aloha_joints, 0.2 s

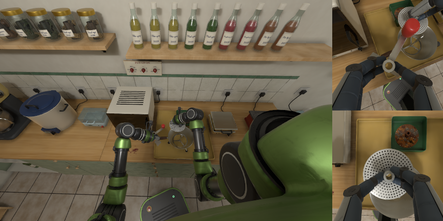R joints 18 -3 116 40 -91 91, 511 -286 1080, 35 -11 -93, -31 -95 0, 11, tips 0 -14 145, 12 13 146, -12 15 146. L joints -27 6 111 50 -101 73, 461 -95 1131, 34 -40 -85, -76 -65 0, 11, tips 0 16 146, 12 -11 145, -12 -13 146. Torso joints 824. Base. Camera 103 -30 1824, 58 -24 -78, -38 -92 0
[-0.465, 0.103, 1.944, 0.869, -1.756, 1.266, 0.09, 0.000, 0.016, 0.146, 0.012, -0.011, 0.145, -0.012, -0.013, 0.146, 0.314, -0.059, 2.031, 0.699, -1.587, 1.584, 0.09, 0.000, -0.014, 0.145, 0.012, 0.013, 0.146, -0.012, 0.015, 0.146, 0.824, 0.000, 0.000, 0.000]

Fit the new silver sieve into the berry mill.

[-0.464, 0.102, 1.945, 0.870, -1.755, 1.265, 0.00, 0.000, -0.001, 0.139, 0.012, 0.006, 0.137, -0.012, -0.001, 0.141, 0.353, -0.179, 2.145, 0.709, -1.611, 1.559, 0.00, 0.000, -0.005, 0.141, 0.012, 0.006, 0.144, -0.012, 0.006, 0.143, 0.825, 0.000, 0.000, 0.000]
